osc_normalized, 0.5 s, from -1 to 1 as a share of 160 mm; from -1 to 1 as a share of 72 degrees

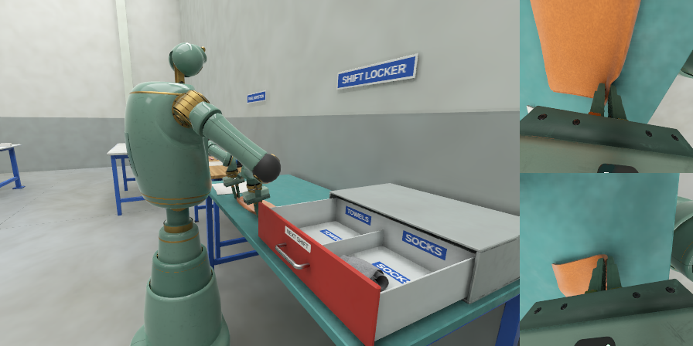R 335 -150 847, 19 -1 -98, -98 3 -19, 5. L 339 159 848, 19 -1 -98, -98 3 -19, 8. Base. Camera -121 -1111 1265, 42 88 -21, 90 -43 1

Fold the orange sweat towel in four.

[-0.029, 0.003, -0.026, 0.000, -0.006, 0.000, 1.00, -0.029, -0.001, -0.026, -0.001, -0.003, 0.000, 0.90, 0.000, 0.000, 0.000]
